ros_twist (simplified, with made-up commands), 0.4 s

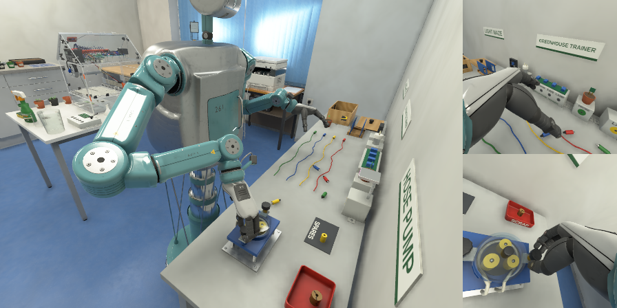R 391 -286 110, 0 0 -100, 83 -56 0, 29, tips 16 25 124, 24 69 125, 6 69 126. L 396 343 202, 66 -40 -63, -59 -80 -11, 96, tips 15 12 123, 21 -106 124, 4 -106 125. Base. Camera 572 -658 575, -46 74 -49, 83 55 4

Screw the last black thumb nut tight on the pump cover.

right_twist: {linear: {x: 0.000, y: -0.001, z: 0.003}, angular: {x: 0.00, y: 0.00, z: 0.22}}
right_gripper: {position: 0.034}
right_thumb: {thumb_x: 0.000, thumb_y: 0.000, thumb_z: 0.000}
right_index: {index_x: 0.000, index_y: -0.003, index_z: 0.000}
right_middle: {middle_x: 0.000, middle_y: 0.000, middle_z: 0.000}
left_twist: {linear: {x: 0.000, y: 0.000, z: 0.000}, angular: {x: 0.00, y: 0.00, z: 0.00}}
left_gripper: {position: 0.096}
left_thumb: {thumb_x: 0.000, thumb_y: 0.000, thumb_z: 0.000}
left_index: {index_x: 0.000, index_y: 0.000, index_z: 0.000}
left_middle: {middle_x: 0.000, middle_y: 0.000, middle_z: 0.000}
cmd_vel: {linear: {x: 0.000, y: 0.000}, angular: {z: 0.000}}
